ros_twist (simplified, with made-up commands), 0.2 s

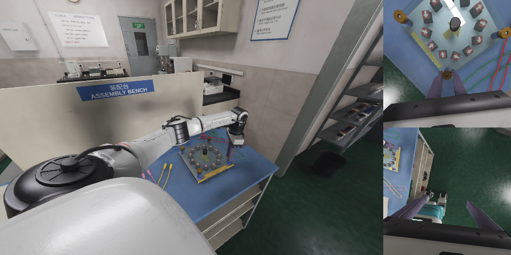R 335 -163 525, 0 0 -100, 0 -100 0, 128. L 598 363 64, 0 0 -100, 59 80 1, 27. Base. Head 54 32. Camera 123 73 576, 50 68 -53, 81 -59 0

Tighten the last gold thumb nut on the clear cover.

right_twist: {linear: {x: 0.000, y: 0.000, z: 0.000}, angular: {x: 0.00, y: 0.00, z: 0.00}}
right_gripper: {position: 0.128}
left_twist: {linear: {x: 0.000, y: 0.000, z: 0.000}, angular: {x: 0.00, y: 0.00, z: 0.00}}
left_gripper: {position: 0.000}
cmd_vel: {linear: {x: 0.000, y: 0.000}, angular: {z: 0.00}}
head: {pan: 0.00, tilt: 0.00}
